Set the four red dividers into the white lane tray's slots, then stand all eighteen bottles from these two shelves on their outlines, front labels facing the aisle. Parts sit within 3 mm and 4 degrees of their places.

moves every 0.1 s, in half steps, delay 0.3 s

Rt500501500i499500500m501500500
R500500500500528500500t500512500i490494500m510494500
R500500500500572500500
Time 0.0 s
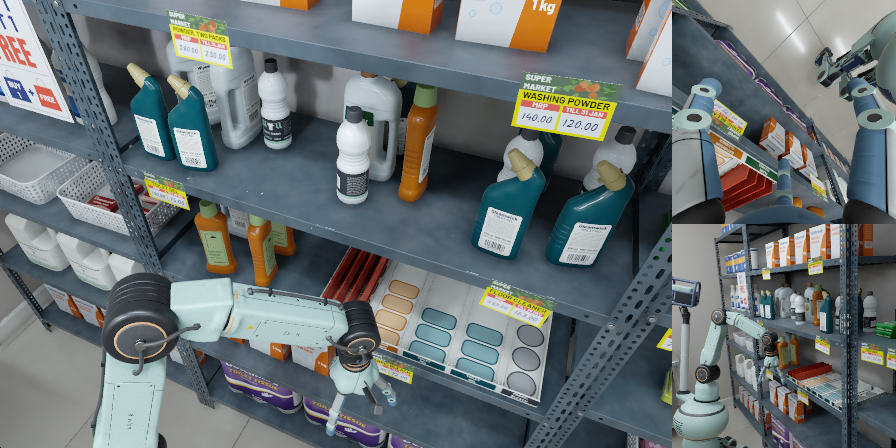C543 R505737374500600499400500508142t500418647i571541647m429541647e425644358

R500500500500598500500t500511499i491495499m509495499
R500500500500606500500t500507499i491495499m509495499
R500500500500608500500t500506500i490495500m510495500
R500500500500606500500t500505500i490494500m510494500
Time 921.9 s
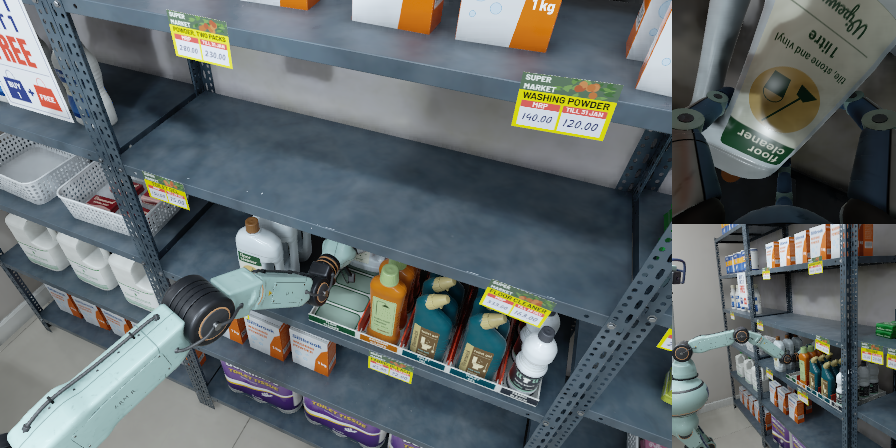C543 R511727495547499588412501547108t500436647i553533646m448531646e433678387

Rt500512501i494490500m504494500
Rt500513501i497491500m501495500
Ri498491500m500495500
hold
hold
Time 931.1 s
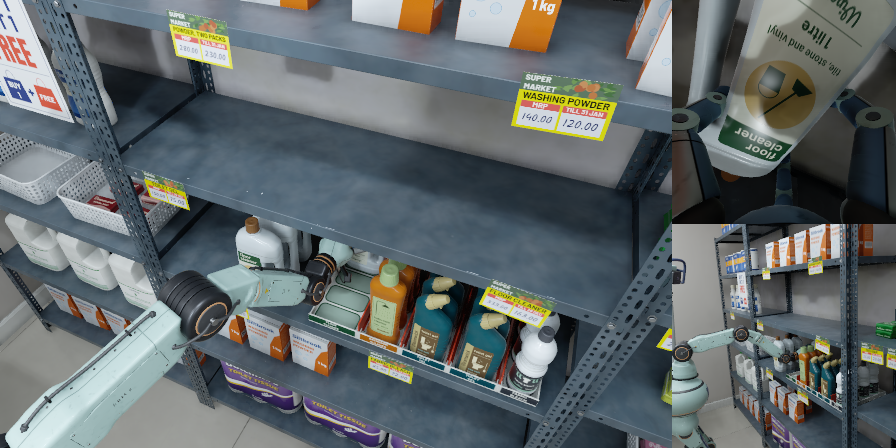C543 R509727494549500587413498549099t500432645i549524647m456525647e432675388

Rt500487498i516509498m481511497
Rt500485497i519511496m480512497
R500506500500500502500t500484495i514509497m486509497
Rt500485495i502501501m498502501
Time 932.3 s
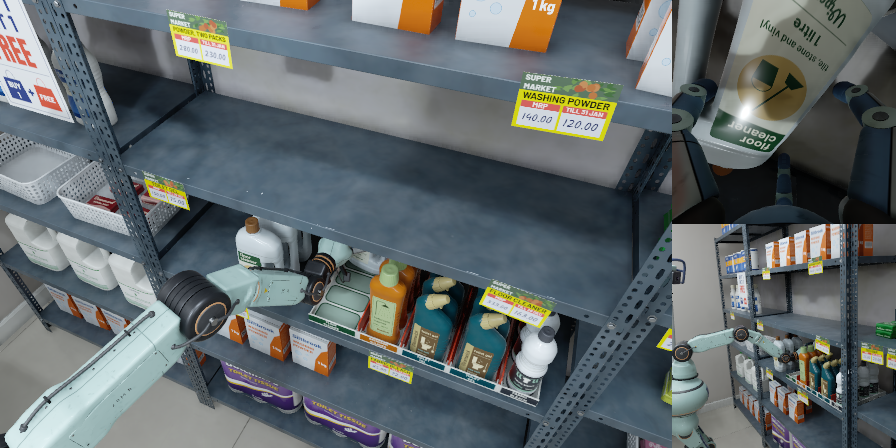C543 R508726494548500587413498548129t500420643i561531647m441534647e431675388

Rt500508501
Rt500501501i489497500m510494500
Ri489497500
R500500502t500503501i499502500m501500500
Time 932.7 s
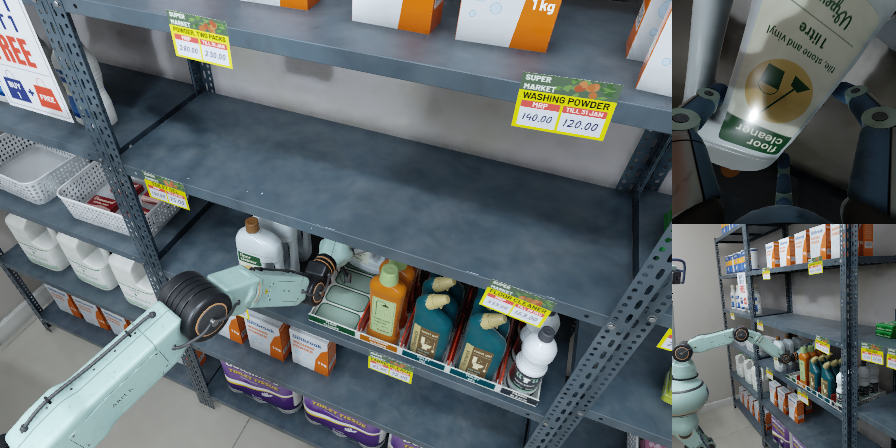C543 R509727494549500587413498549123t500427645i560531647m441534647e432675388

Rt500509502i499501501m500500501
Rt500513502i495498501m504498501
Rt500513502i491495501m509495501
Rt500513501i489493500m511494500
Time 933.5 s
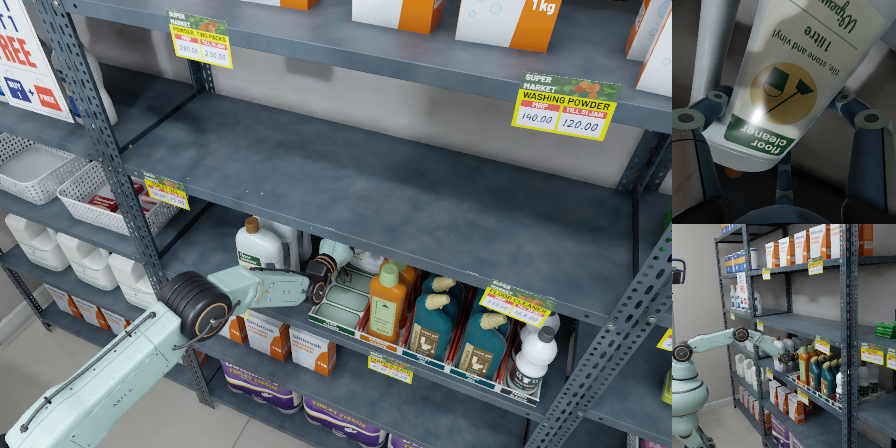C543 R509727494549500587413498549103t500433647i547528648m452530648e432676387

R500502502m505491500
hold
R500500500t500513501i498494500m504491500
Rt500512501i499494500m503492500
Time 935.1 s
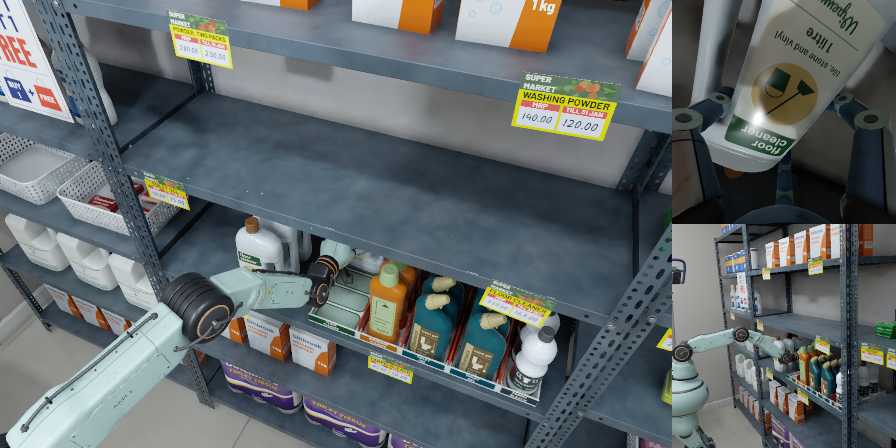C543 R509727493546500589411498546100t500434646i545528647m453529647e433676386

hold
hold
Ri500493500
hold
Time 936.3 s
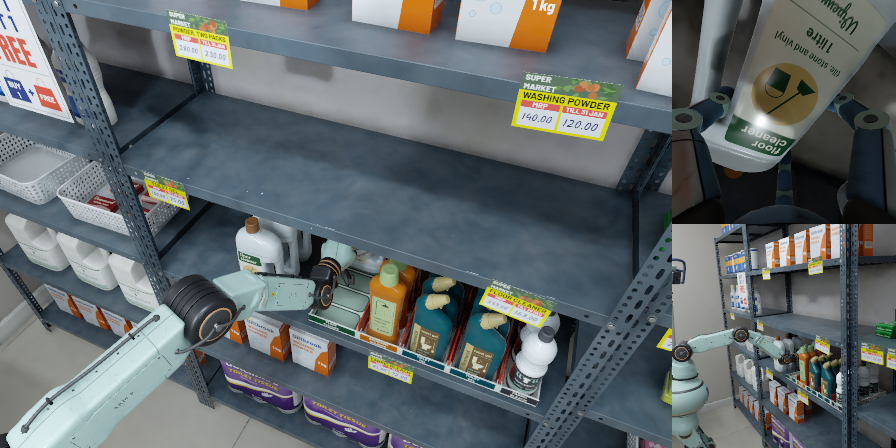C543 R508727492541500591409498541100t500434646i545528647m453529647e434676385

Rt500510501i504496500m500494500
Rt500509501i505497500m499495500
Rt500508501i505498500m498496500
Rt500507501i505498500m498497500
Ri504499500
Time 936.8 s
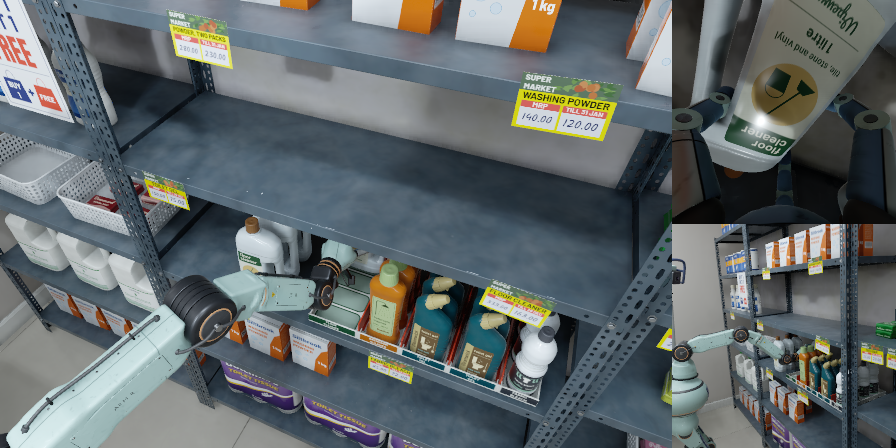C543 R509727492541500591409498541101t500434646i545528647m452529647e434676385

Rt500506501m498497500
Rm498497500
Rt500499500i503501500m497501500
R500500500t500500499
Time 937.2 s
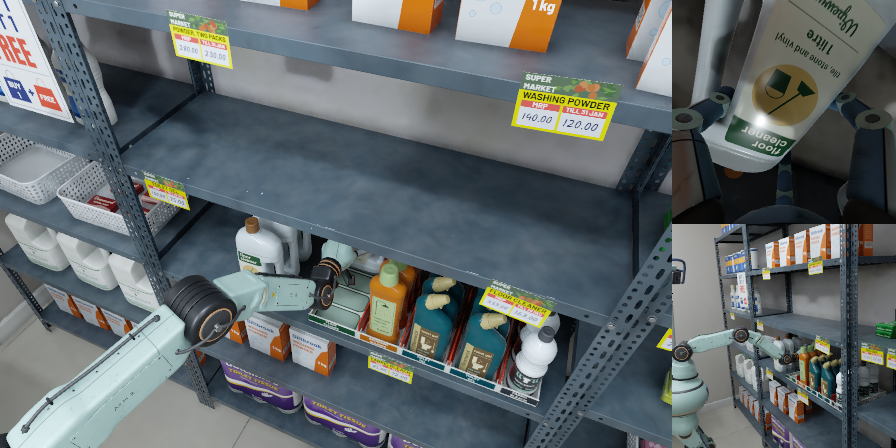C543 R509727492541500591409498541104t500434646i548529648m451530647e434676385

Rt500501500i503501500m497501500
Rt500501500i503501500m497500500
Rm497500500
Ri503501500m497500500
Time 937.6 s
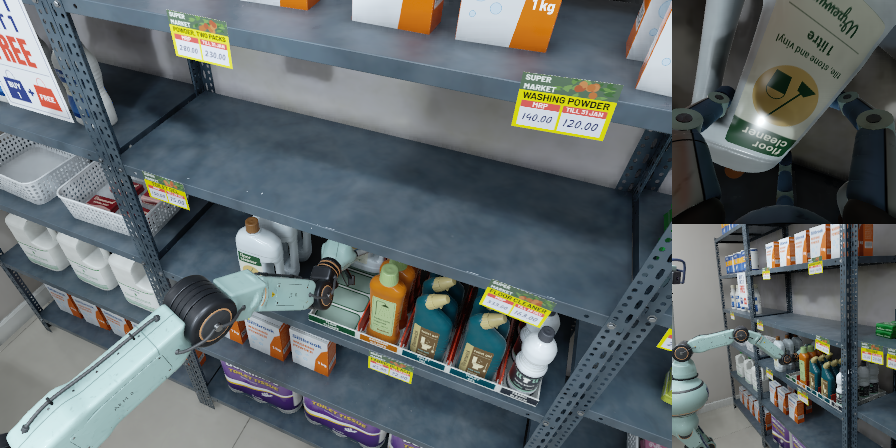C543 R509727492541500591409498541107t500433646i550530648m450531647e434676385

Ri502501500m497500500
Ri502501500m497501500
Ri502501500m497501500
Ri502501500m497501500
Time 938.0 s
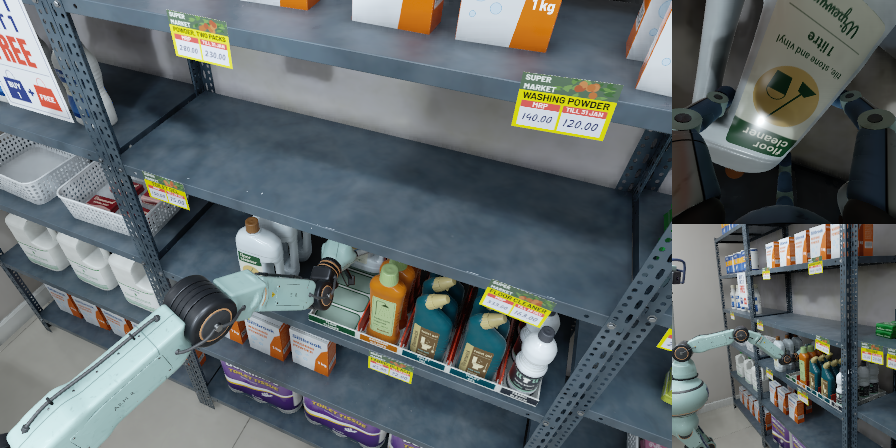C543 R509727492541500591409498541111t500434646i553532648m447532647e434676385

Rm498501500
Ri501501500
Ri501501500
Rt500508500i498498499m503497499
Rt500513500i493495499m508494499
Rt500501500m508494499
Rt500500501i501500500m500499500
Rt500505501i498498500m503496501
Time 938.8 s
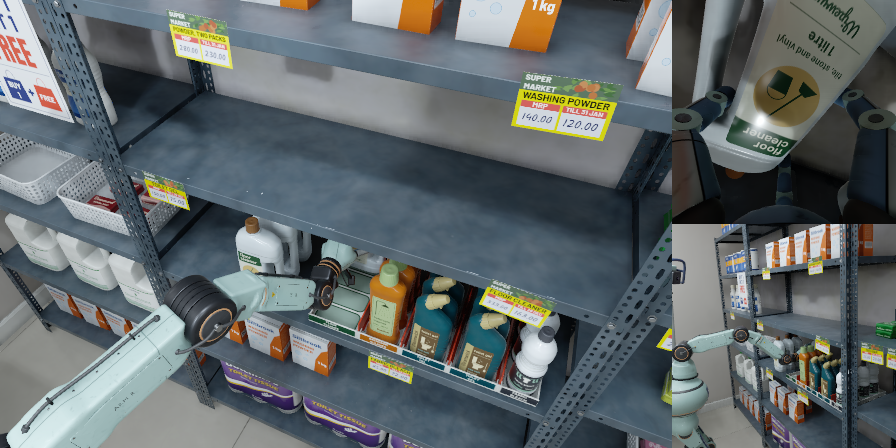C543 R509727492541500591409498541114t500434646i556533648m444534647e434676385

Rt500510501i496496501m505495501
Ri494495501
Rt500511500i492494500m507493500
hold
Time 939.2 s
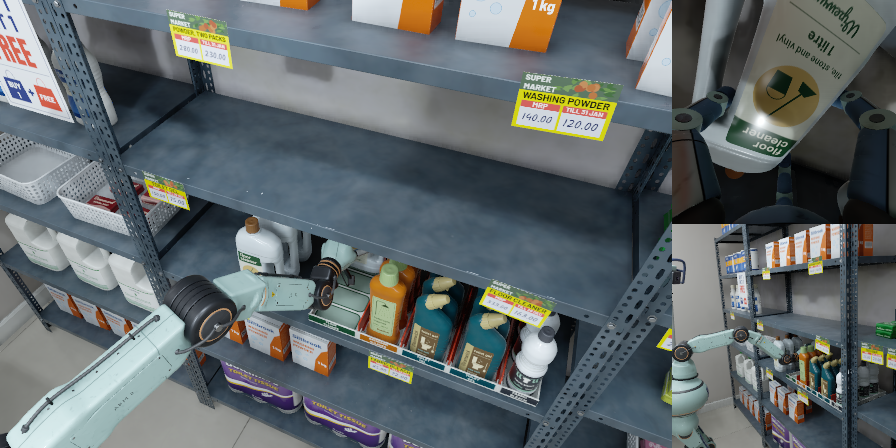C543 R509727492541500591409498541110t500435646i553531647m447532647e434676385

Rt500510501i494495500
Rm506493501
hold
R502500498i497494500
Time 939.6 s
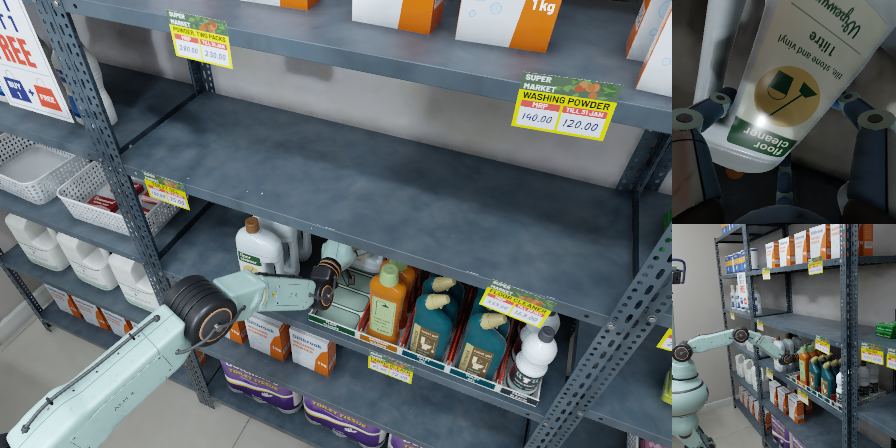C543 R509727492541500591409498541106t500436646i550530647m448532647e434676385

R502500496
R502500496
R502500496t500509500i497493500m506492500
R502500496
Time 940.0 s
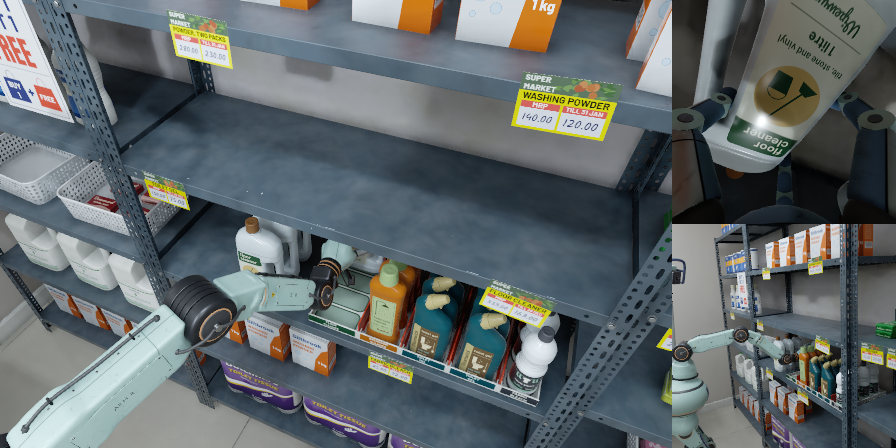C543 R509727492541500591409498541105t500437647i549530647m448532647e434676385

hold
hold
Rm505491500
hold
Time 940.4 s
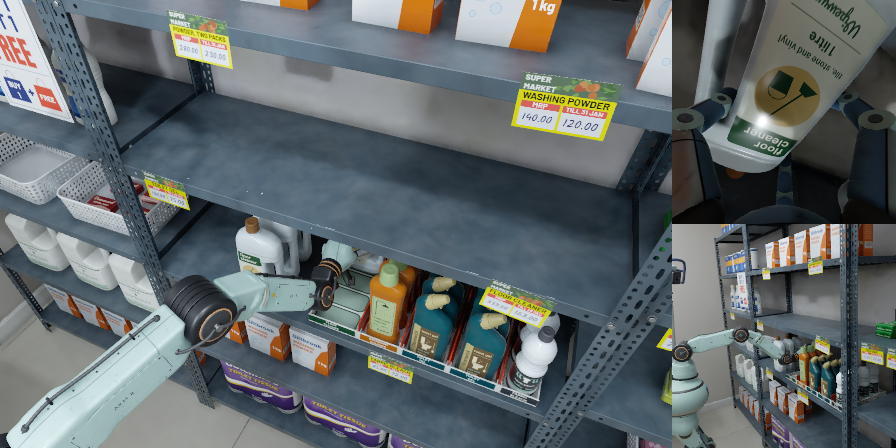C543 R509727492541500591409498541105t500437646i550530647m449532647e435676385

hold
R502500498
hold
R504500498i498493500m504492500
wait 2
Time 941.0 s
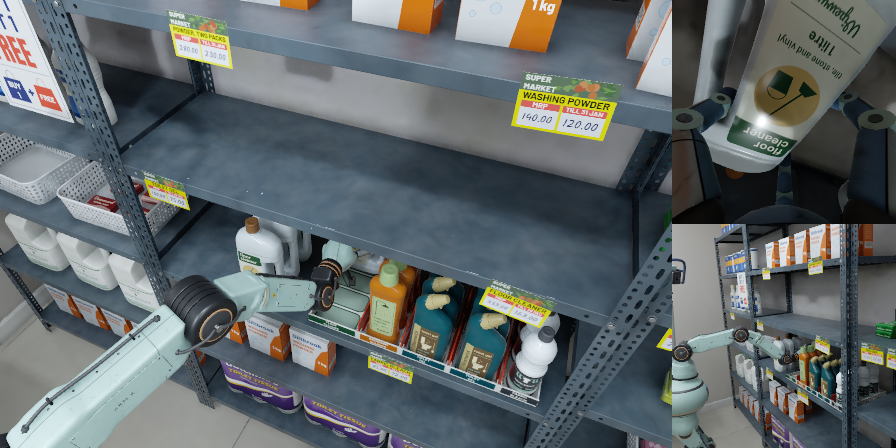C543 R509727491541500591409498541105t500436646i550530647m449531647e435676385

hold
Rt500501500i505503499m496503499
Rt500501500m495503499
Rt500501500
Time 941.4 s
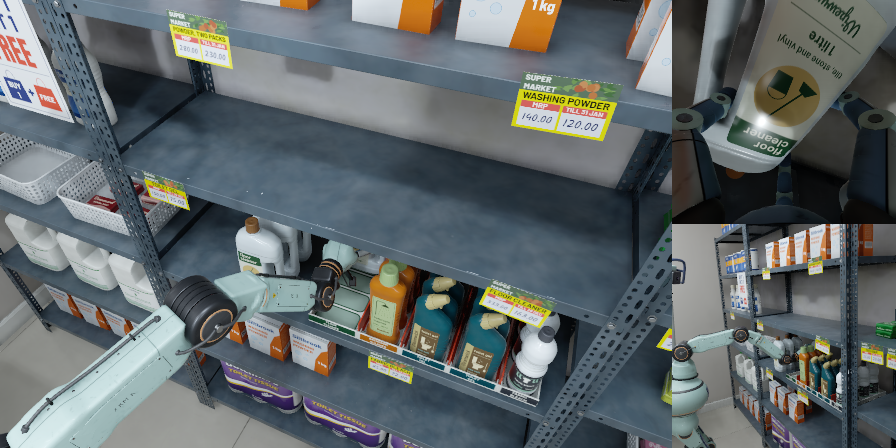C543 R509727491541500591409498541105t500436646i550530647m448531647e435676385

Rt500501500i505502499m495501499
Ri503500500m497499500
Ri501500501m499499501
Rm501499501
hold
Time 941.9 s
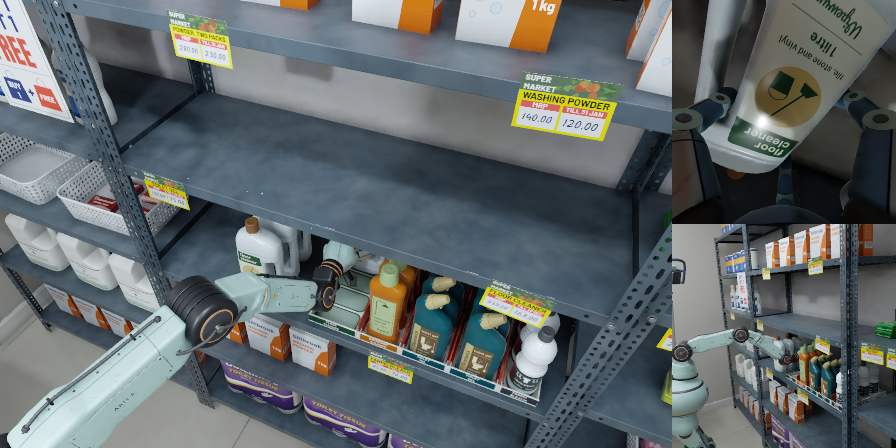C543 R510727491541500591409498541113t500436646i555533646m444534646e435676385

Rt500501500i501501500m502500501
Ri501501500m502500501
hold
Rt500501500i501501500m499501500
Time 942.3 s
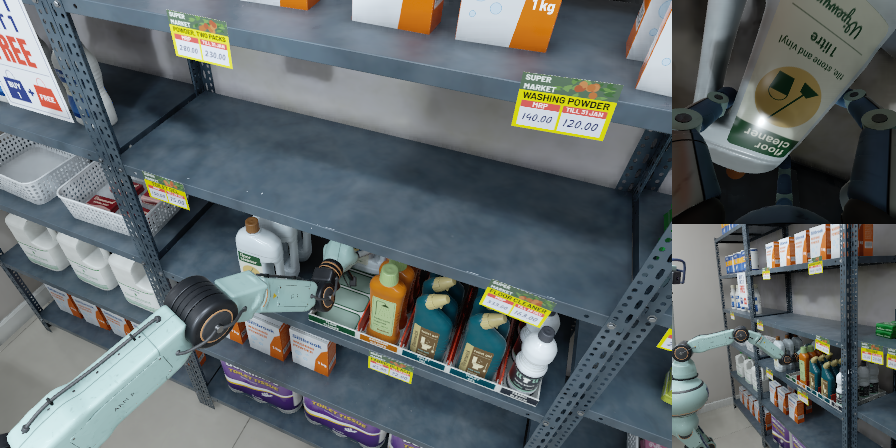C543 R510727491541500591409498541115t500436646i556533647m443534646e435676385

Rt500500501i496496500m503496500
Ri490493500m508493500
Rm509493500
Rt500502500i500499500m500499500
Rt500508501i500499501m501498501
R502500500t500511501i497497501m504495501
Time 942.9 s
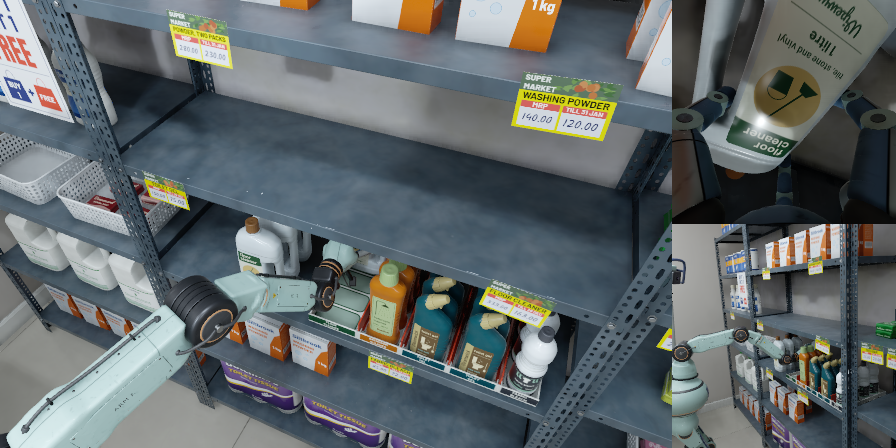C543 R509727491541500591409498541109t500434647i552531647m447532647e435676385

R500500504t500509501i495495501
R499500506t500510500i494493500m507492500
R499500506m506492500
R499500506i495494500
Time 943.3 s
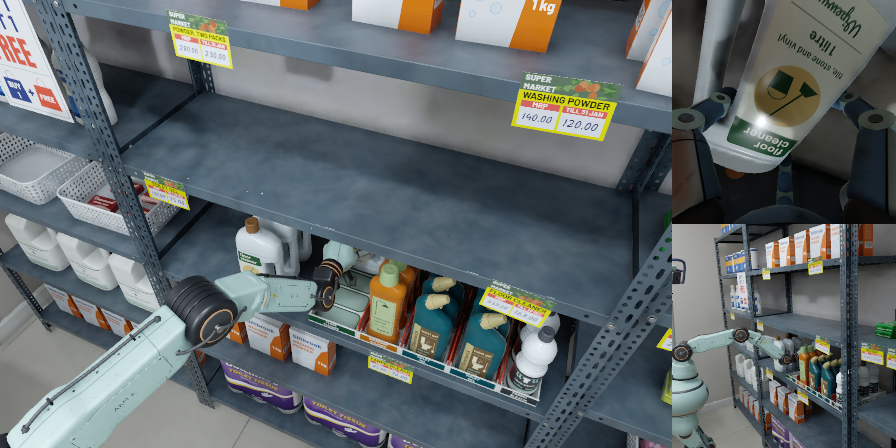C543 R510727491541500591409498541107t500436647i551531647m448532647e435676385

Ri496494500m505493500
hold
hold
hold
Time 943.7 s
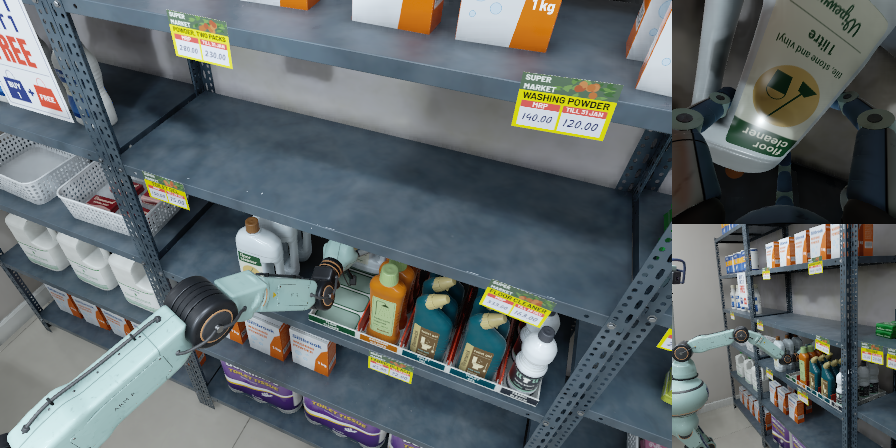C543 R510727492541500591409498541105t500435646i550529647m449531647e435676385

R498502502
Ri497494500m504493500
hold
R498500504
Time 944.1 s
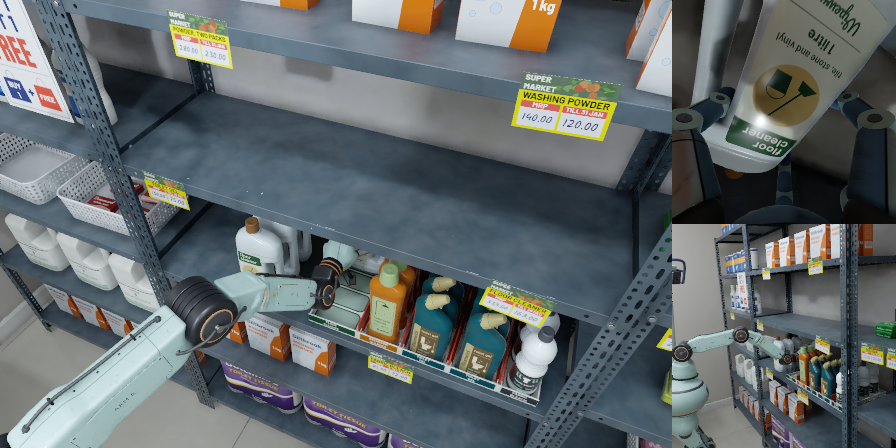C543 R510727492541500591409498541105t500435646i550529647m449531647e435676385

hold
hold
Rt500511501i498495500m503493500
hold
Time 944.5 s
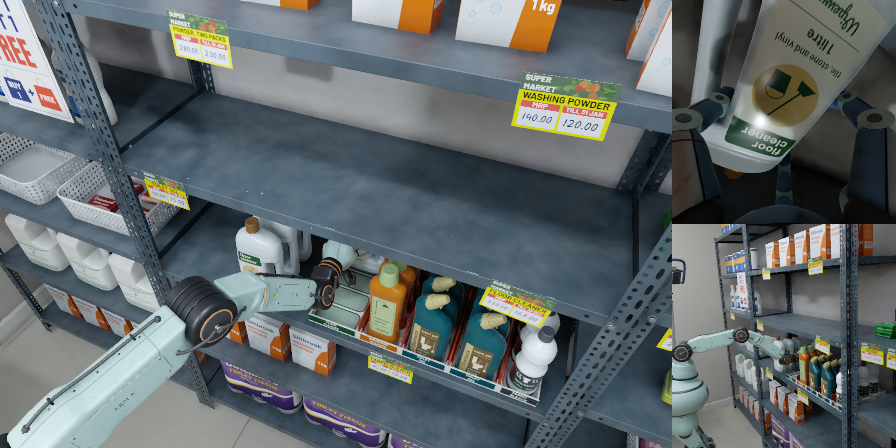C543 R509727493541500591409498541105t500435646i550528647m449530647e434676385

Rt500501500i505503500m496502500
Rt500501500m495503499
Rt500501500m495503499
R500500500t500501500i505503499m495503499
